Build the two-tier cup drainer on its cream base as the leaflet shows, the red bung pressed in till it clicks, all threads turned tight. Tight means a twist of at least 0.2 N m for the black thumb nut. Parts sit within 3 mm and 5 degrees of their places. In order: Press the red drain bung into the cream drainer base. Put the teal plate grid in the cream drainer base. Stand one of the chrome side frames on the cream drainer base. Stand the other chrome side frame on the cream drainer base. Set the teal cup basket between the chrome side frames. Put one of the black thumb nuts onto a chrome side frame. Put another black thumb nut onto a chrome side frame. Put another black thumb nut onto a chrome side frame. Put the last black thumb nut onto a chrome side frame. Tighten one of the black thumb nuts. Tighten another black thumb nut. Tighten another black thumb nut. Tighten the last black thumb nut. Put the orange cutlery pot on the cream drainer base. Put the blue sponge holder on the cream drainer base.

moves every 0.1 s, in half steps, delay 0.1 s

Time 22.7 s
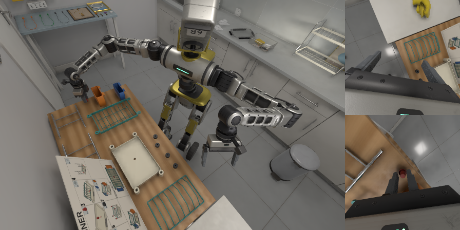C553 R367710430500600500487500599013e411636484 L555652304501591458400500496110e622620346

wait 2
R500496500
R500488500
R504476498
R509462491
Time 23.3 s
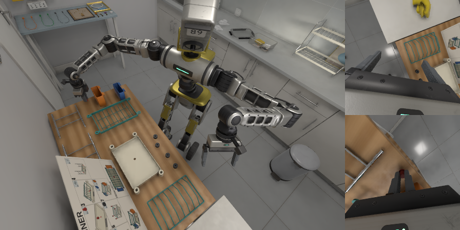C553 R367708430500600500487500599012e411635484 L555652304501591458400500496110e622620346

R520452479500496500500
R532448468502494500500
R543446454502494500500e495486489
R553448443500492498500e494484483
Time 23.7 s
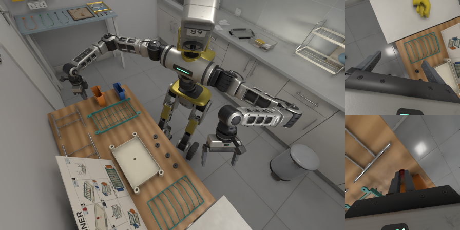C553 R371699426500600500485500599012e411634485 L555652305501591458400500496110e622620346

R559456438500490498500
R563468436500490500500
R566482431500490500500
R570494429500490498500
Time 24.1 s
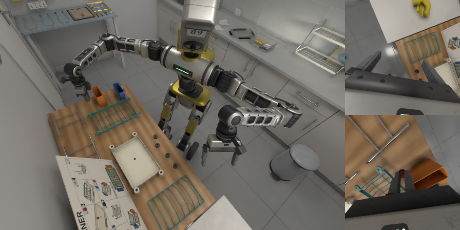C553 R383689413500600500478499598012e410631480 L555652304501591458400500496110e622620346

R570502427500490498500
R570504427500488500500
R572506427500488500500
R572506427498488500500e500498434
